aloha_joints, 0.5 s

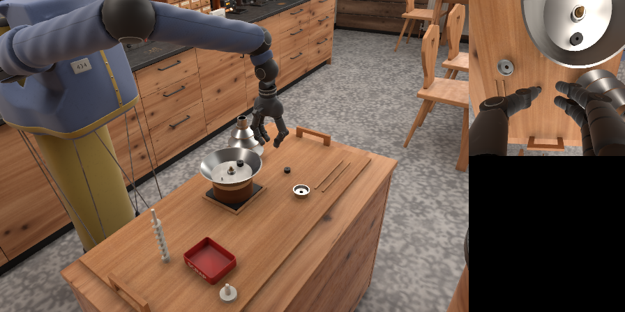R joints 107 0 -116 85 -65 18 6, 783 174 180, 2 0 -100, -98 19 -2, 29, tips 0 -27 177, 15 25 178, -15 25 178. Torso joints 717. Base. Camera 1296 -820 863, -47 69 -55, 85 52 -8
[1.868, 0.001, -2.028, 1.476, -1.136, 0.313, 0.098, 0.19, 0.000, -0.027, 0.177, 0.015, 0.025, 0.178, -0.015, 0.025, 0.178, 0.717, 0.000, 0.000, 0.000]

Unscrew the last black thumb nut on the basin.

[1.911, 0.162, -2.006, 1.749, -1.149, 0.255, 0.225, 0.19, 0.000, -0.027, 0.177, 0.015, 0.026, 0.178, -0.015, 0.025, 0.178, 0.715, 0.000, 0.000, 0.001]
